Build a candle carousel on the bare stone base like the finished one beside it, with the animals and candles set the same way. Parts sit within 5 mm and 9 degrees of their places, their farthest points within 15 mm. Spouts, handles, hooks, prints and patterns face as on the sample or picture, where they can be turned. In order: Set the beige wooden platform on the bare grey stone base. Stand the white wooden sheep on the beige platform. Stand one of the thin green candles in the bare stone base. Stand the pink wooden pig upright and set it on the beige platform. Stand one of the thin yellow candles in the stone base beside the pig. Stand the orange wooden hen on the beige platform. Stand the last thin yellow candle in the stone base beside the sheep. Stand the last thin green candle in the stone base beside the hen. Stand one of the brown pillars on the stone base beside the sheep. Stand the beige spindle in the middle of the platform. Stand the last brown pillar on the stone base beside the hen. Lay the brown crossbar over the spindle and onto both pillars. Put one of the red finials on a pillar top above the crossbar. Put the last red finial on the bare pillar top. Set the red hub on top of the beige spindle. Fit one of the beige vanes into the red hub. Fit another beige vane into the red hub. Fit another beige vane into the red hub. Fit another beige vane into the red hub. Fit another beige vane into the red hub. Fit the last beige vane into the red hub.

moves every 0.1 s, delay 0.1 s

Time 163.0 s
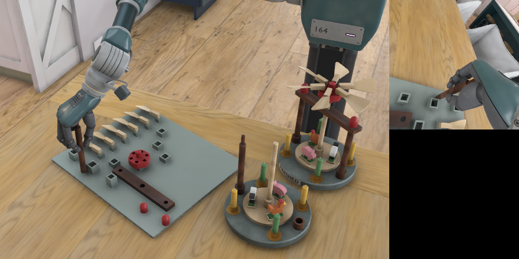C538 R427692481497600499416497446010t515532625i524556626m506558625r490540566l478539560e469621572

R520456494500493500500t501510497i499499498m500497499r500500497l500500498
R529456491500492500500t501509498i499500499l501500497
R536461488500491500500i499498499r500500497
R541467486500491500500i499496499m500497499r500500497l501501497
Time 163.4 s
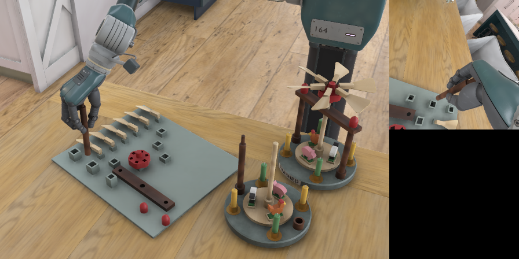C538 R434675478497600498422496438008t515534624i524556625m506557625r490540564l479539558e469618576

R544472484500492500500t500508498m500496499r500500497e501488491
R547477483501492500500r500500497l500500498e502484487
R549480483501491500500r500500497l500500498
R550483483500491500500l500500498
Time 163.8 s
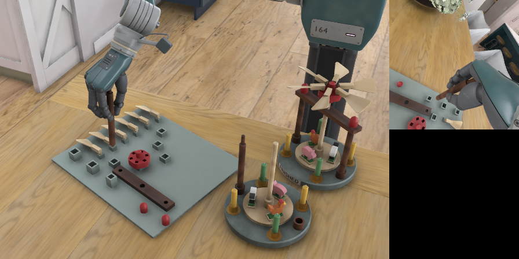C538 R453662471497600498430496428007t515534624i524556625m506557625r490540561l479540555e470613573

R550486483500492500500r500501498l500501498
R550488482500492499500m500496498
R551491482500491499500r500501498l500501499
R552493482500491500500e506485475
